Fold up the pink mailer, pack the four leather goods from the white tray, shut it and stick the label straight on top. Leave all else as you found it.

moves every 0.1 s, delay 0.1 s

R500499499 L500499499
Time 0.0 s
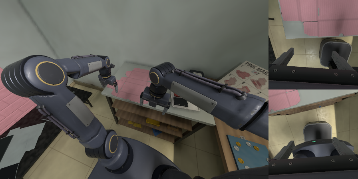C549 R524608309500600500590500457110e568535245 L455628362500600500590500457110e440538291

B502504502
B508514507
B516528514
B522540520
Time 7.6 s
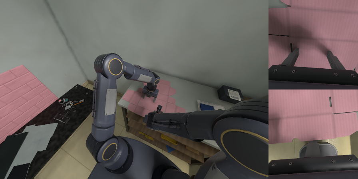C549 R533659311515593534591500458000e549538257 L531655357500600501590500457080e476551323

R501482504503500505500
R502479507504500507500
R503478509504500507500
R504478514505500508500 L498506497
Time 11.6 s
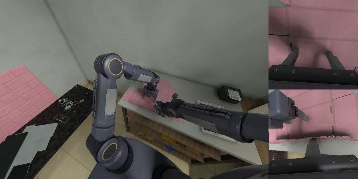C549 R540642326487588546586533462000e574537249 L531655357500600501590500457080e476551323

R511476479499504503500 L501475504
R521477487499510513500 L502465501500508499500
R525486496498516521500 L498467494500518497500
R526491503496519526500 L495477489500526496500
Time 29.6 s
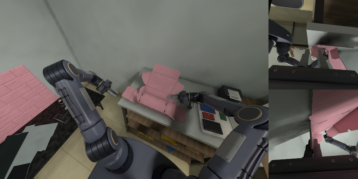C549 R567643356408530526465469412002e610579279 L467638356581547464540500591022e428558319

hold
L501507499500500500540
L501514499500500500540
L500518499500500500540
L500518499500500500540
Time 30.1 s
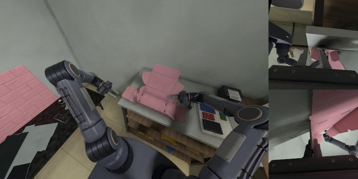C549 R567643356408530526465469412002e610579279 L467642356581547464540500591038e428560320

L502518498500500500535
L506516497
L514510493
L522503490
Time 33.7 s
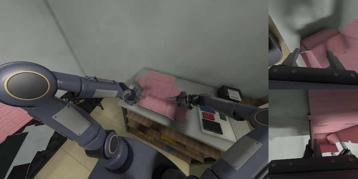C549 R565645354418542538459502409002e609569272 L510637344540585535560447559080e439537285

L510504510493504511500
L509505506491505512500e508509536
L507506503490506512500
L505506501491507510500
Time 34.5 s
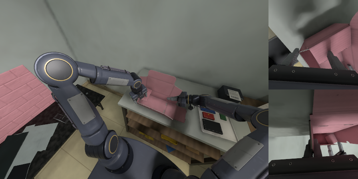C549 R566645354419542540457503410002e609569271 L513640346525596514584472547082e443542303

L504505496501515497500
hold
hold
hold
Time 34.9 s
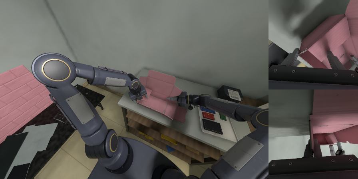C549 R566645354419542540457502410002e609569271 L514641346531594512589467532081e441542303

L500499498501500496500
L499495498502499491500
L498492499503498489500
L497491501503495488500
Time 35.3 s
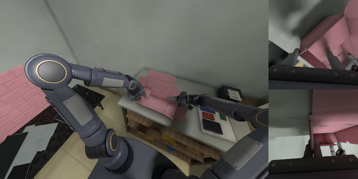C549 R565644354418542539458502409002e609569271 L514639345538592514586460532080e439542300

L496492502502491487500
L495493504502487487500
L494494506501485489500
L495496506501485492500
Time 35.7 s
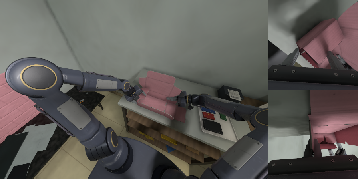C549 R564644353418542538459502409002e609569271 L512636346551583524572444542080e437540292

L497497506501485494500
L498498505500487496500
L500499505500491498500
L501500505500495500500
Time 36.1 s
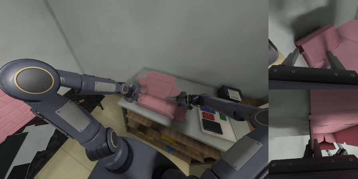C549 R564645354418542538459502409002e609569271 L511636349551579534557439555080e437538288

L502500505
L502500505
L501499504
L501499503
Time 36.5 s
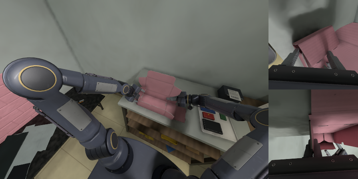C549 R564645354418542538459502409002e609569271 L512636351550579536556439556080e438539290

hold
R498500498500498500500
hold
hold
L502501498496503499500
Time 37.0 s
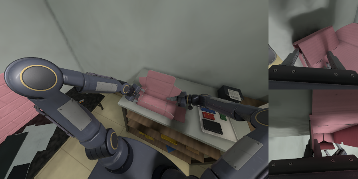C549 R565644354418542539458502409002e609569271 L512636352550579535556440557081e438539291

L504502495491507498500
L505503494489510498500
L505503495489511499500e490512523
L505503495490511502500e494512524
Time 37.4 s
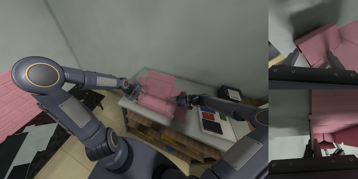C549 R564645353418542538459502409002e609569271 L513637350554582520561446558081e436541295

L506504496492509506500e501509522
L506504496496506510500e509504518
L506505496499505513500
L506504496502504515500
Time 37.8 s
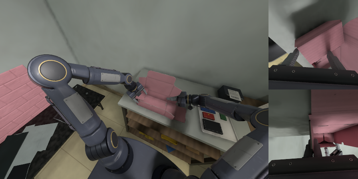C549 R565645353418542538459502409002e609569271 L515638349545589506573459555081e436544303

L506504497503503514500
L505503498504503512500
L504502498505503510500
L503501499504502505500
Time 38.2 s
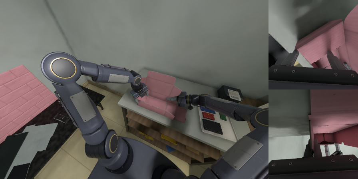C549 R565645353418542538459502409002e609569271 L516640348526596508583473549081e443544307

hold
hold
L500499496501501500500
L497500494501502501500
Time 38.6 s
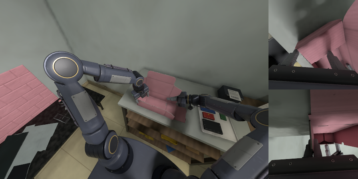C549 R565645353418542538459502409002e609569271 L516640348523597510584475548081e444544308

L495502494501504502500
L494505496500507503500
L494506497500509504500
L494507498499509504500
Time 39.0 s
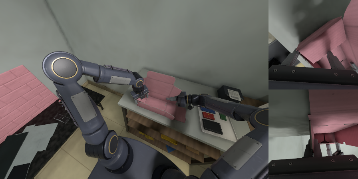C549 R564645353417542537460502409002e609569271 L515641346521597510587477543080e444543307

L493507500499508504500
L492508502498508504500
L493509505
L496510506499503502500
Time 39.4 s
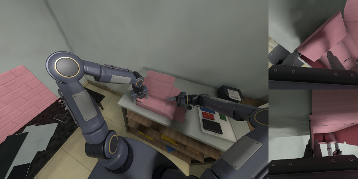C549 R563645353417542537459501409002e609569272 L513642347518598506593481532080e444544310

hold
L496509503
hold
hold
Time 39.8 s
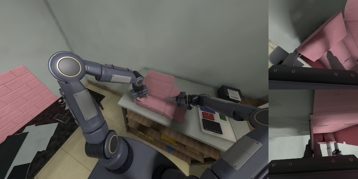C549 R564645354418542538459501409003e609569272 L514643348518598506593481531079e445545311

hold
L494506500500498501500
L493505498501497499500
L490503499
L488501499500500499500
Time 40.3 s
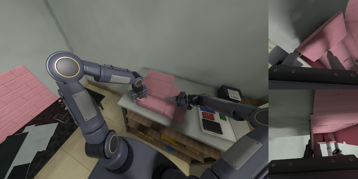C549 R563645353417542538459501409003e609569272 L513643347520598507592478532081e444545310

L488500501500501499500
L489500501500502500500
L491500502500503500500
L494501503500503500500
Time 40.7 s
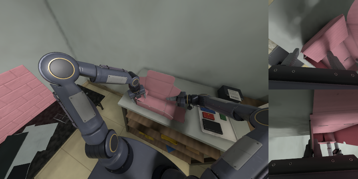C549 R564645353418542538459501409002e609569272 L510642348523597507592475529081e441544306

L497501504
L499501505
L500501505500499500500
hold
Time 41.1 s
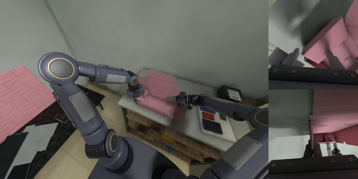C549 R564645354418542538459501409002e609569272 L510642349524597507593475527080e441544307

hold
hold
L500499499501497498500
L502496498502495495500
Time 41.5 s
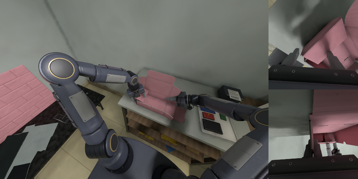C549 R564645353418542538459501409002e609569271 L510642350525596507593474527080e441544307

L504495497502495494500
L506496496502495494500
L507498496501495496500
L508498497501496498500
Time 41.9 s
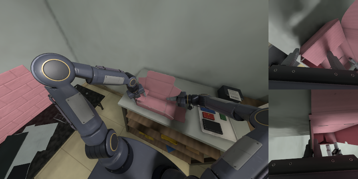C549 R564645353417542537459502409002e609569271 L512641349533594512588465533080e440543303

L508499498500497500500
L507500499
L506500500500503501500
L504501501500506501500
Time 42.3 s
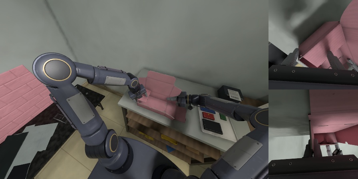C549 R565645353418542538459502409002e609569271 L514640348532594513587466536081e441542303

L503501501500505500500
hold
hold
L502500500500500499514
hold
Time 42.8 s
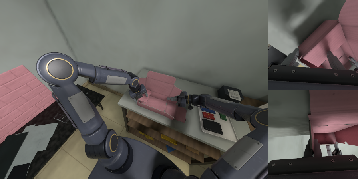C549 R565645353418542538459502409002e609569271 L514641348531594511589467531081e441543305

hold
hold
hold
hold
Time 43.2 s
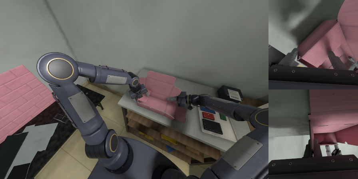C549 R564645353417542538459502409002e609569271 L515641348531594511589467531095e441543306

L499500499
L499500498
L499499498500498500500
L500499497500496500500
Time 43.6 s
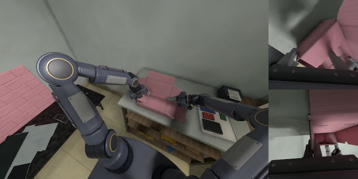C549 R564645353417542537460502409002e609569271 L515641348532594511589467531095e441543305

L500499497500495500500
L501499496500494500500
L501499497500493500500
L501499498500495500500
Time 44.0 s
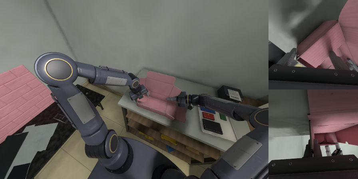C549 R564645353417542537460502408002e609569271 L515641347530594513586467538095e442543304

hold
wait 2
L502499500500500500485
L502499501
L502499501
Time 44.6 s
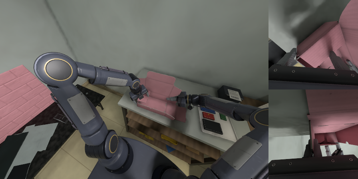C549 R564645353417542537460502408002e609569272 L515641347530595514585467540095e442542303

L503499502500501499500
L505499502501502499500e498504507
L506499502501503499500e498504507
L505498501500502498500
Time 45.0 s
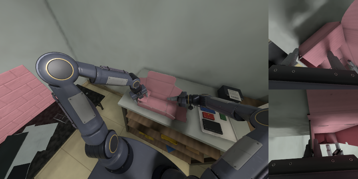C549 R565645353418542538459502409002e609569271 L515641348529595513587468539082e442543305

L505498501
hold
hold
L505498500501500498515
hold
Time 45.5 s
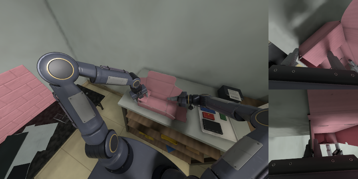C549 R566644353418542538459502409002e609569271 L515641348529595512587469537082e442543305

hold
hold
hold
hold
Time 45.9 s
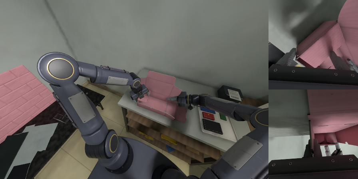C549 R565644353417542538460502409002e609569271 L516641348529595513587468537097e442543305

L501499499500499500500
L499498497499499502500
L499498495498496503500
L500498494498492503500
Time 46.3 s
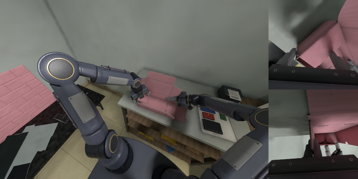C549 R564644353417542537460502408002e609569271 L516640347528595513587469538097e442543305

L501498493498491503500
L502498494499491502500
L503498496500493500500
L503498498500496499500
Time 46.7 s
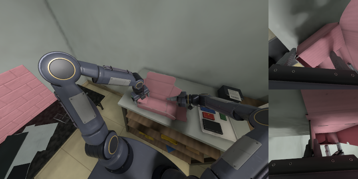C549 R564644353416542536461501408003e609570272 L515640345522597514583474549097e444542305

hold
hold
L502499499
L501499500499500499500
L498499500499502500500
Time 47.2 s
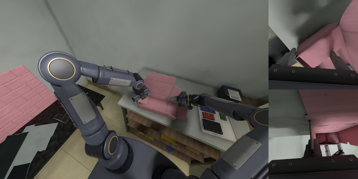C549 R565644353416542536461501408003e609570272 L516640345522597514583474550098e444542305

L496499500499504500500
L495499498499504501500
L495500496499501501500
L496500492499498501500
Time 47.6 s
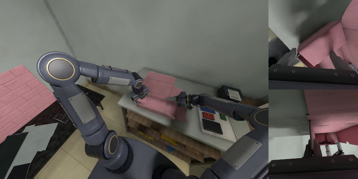C549 R564644353417542536461501408002e609569272 L514640345521597512585476547097e444542304

L498500490499496501500
L503500491500494501500
L505501494500494500500
hold
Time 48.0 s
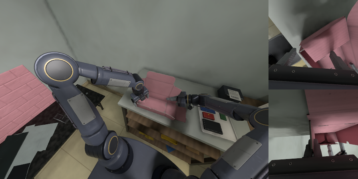C549 R564644353417542536460501408002e609569272 L514640342520597513582477552097e444541303

hold
hold
hold
hold
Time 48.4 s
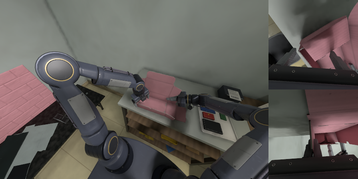C549 R564644353417542536460501408002e609569272 L515640342520597513581476554097e444541303

hold
hold
hold
hold
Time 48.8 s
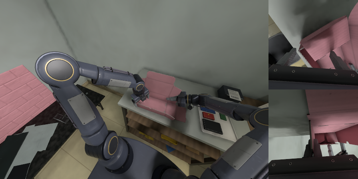C549 R564644353417542536460501408002e609569272 L515640342520597513581476554097e444541303

hold
hold
L499501499
L499503499
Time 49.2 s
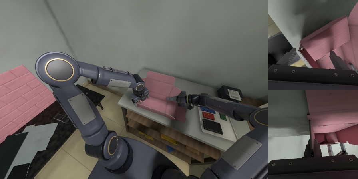C549 R564644353417542537460501408002e609569272 L515640342520597513581476554097e444541303

L499505500
L499505500
L499505499
L499505499
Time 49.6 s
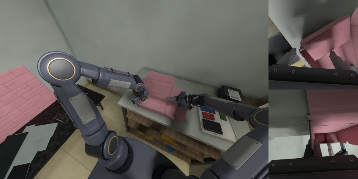C549 R564644353417542537460501408002e609569272 L515642342520597513581476554097e445542304

R500499499500500500500 L500499499500500500500
L499498499
hold
hold
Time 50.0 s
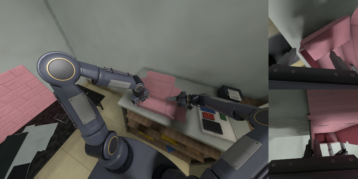C549 R564644353417542536460501408002e609569272 L515642342520597514581475553097e445542304

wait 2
L498502499499499502500
L498504499498499503500
L496503500498496503500
L493502502498493503500
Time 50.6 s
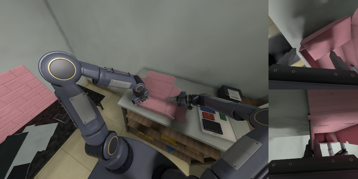C549 R564644353417542536460501408002e609569272 L515642342519597513581477554097e445542305

L492501504498491502500
L492501505498489502500
L492501505498489503500
L492501506498490503500
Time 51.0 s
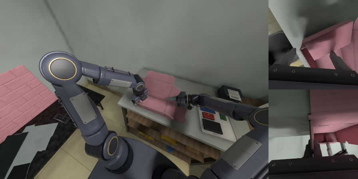C549 R563644353417542537460501408002e609569272 L514642343517598513576479561097e446542304

L493501505499492502500
L495502504499494502500
L496502502
hold
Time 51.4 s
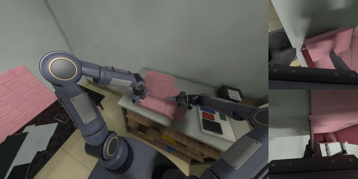C549 R563644353417542537460501408002e609569272 L512641344515598514570480569097e446541304

hold
L499500501500501500493
L501498502502504499500
L503498504502504498500
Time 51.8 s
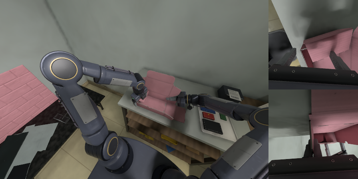C549 R564644353417542537460501409002e609569272 L512641345514598514570480569097e446542304

L504498505501503498500
L503499506501503499493
L502500505500503500500
L502500505500502500497
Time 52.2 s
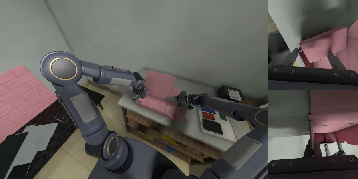C549 R564644353417542537460501409002e609569271 L514640347517597515573477564083e446542305

L502500504500501500500
L502500502500501501500
L501501501499500502500
L500503501497500503500
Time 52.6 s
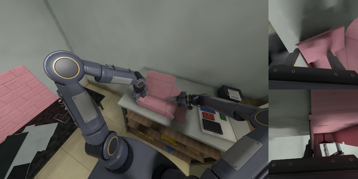C549 R564644353417542537459501409002e609569271 L514640349517597515575478563080e446542306

L499504500496500504500
L499505500496500505500
L499505500497500504500
hold
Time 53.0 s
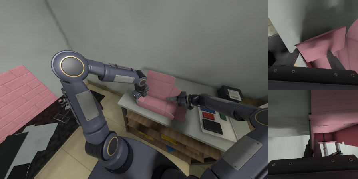C549 R564644353417542537459501409002e609569271 L514641349512599511576484563080e449544310

L499506500498500502500
hold
hold
L495505497499501500517
